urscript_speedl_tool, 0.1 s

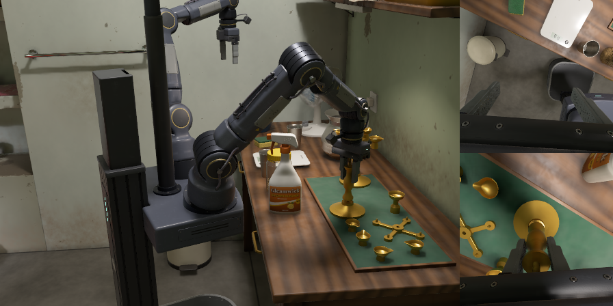R 353 596 1396, 0 100 0, -63 0 78, 32. L -13 297 1934, 0 100 0, 39 0 -92, 110. Base. Camera 727, -1 34 94, 100 3 0

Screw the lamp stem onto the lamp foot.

speedl(in_tool([0.001, 0.000, 0.022, 0.00, 0.00, 0.00]), a=5) # right
rq_move(255) # right
speedl(in_tool([0.000, 0.000, 0.000, 0.00, 0.00, 0.00]), a=5) # left
rq_move(0) # left
set_base([0.000, 0.000, 0.00])
